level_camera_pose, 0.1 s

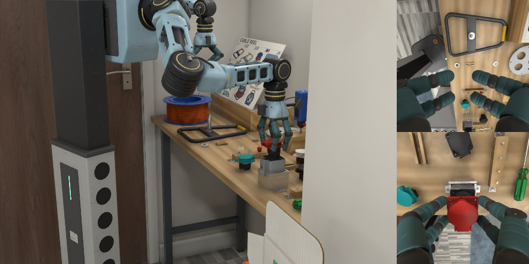R 222 439 1407, 2 100 0, 36 -1 -93, 45, tips 19 -31 131, 19 30 131, -19 30 131, -19 -31 131. L 23 285 1894, 0 100 1, 95 0 30, 22, tips 19 19 109, 19 -19 109, -19 -19 109, -19 19 109. Base. Camera 575, 0 28 96, 100 1 0
R555610602502600500536499407045t500500500i500500500m500500500r500500500 L506571724500600501595500530022t500500500i500500500m500500500r500500500 B500500500

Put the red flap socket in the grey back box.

R555612602502600500536499407030t500506499i500488498m500488498r500512498
